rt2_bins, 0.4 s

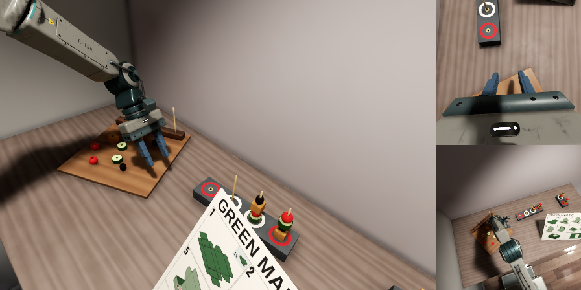R 650 -24 93, 4 -51 -86, -100 -8 0, 43. Base. Camera 363 -480 547, 61 51 -61, 68 -72 8

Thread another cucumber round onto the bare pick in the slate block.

0 105 194 126 129 127 128 155 128 128 128
